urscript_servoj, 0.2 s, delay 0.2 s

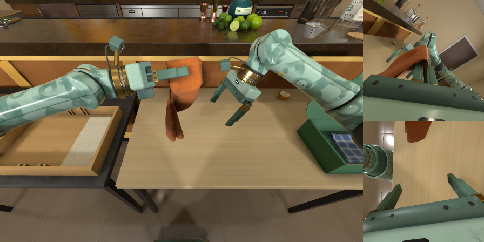R joints 82 38 -61 93 134 -113 -16, 521 -138 198, -11 41 -90, 96 27 0, 110. L joints 83 49 -73 123 89 -11 35, 486 -2 359, 30 -95 0, -77 -24 60, 5. Torso joints 260. Base. Head 0 49. Camera 177 0 532, 66 0 -75, 0 -100 0
servoj([1.4358, 0.6652, -1.0636, 1.6212, 2.3325, -1.9725, -0.2801]) # right
rq_move(0) # right
servoj([1.4542, 0.8507, -1.2714, 2.1473, 1.5536, -0.1901, 0.6166]) # left
rq_move(243) # left
set_torso([0.260])
set_base([0.000, 0.000, 0.0000])
set_head([-0.0014, 0.8486])

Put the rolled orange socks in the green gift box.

servoj([1.3507, 0.6767, -1.0247, 1.6132, 2.2900, -1.9137, -0.3579]) # right
servoj([1.4534, 0.8501, -1.2635, 2.1470, 1.5523, -0.1988, -0.2252]) # left
rq_move(255) # left
set_torso([0.259])
set_base([0.000, 0.000, -0.0001])
